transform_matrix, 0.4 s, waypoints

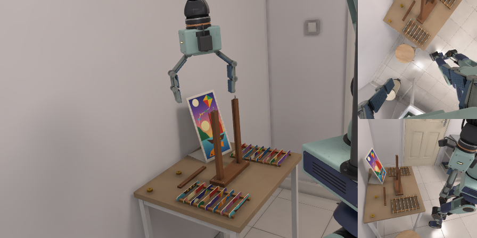R 233 364 461, 0 0 -100, -1 -100 0, 138. Base. Camera -611 624 703, 93 -20 -32, -25 -96 -12
matrix: 1.000 -0.005 0.002 0.233 -0.005 -1.000 -0.001 0.364 0.002 0.001 -1.000 0.461; gripper: 0.138
base: 0.000 0.000 0.000

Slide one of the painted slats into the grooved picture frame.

matrix: 1.000 -0.005 0.000 0.234 -0.005 -1.000 0.000 0.364 0.000 0.000 -1.000 0.461
base: 0.054 -0.043 0.166
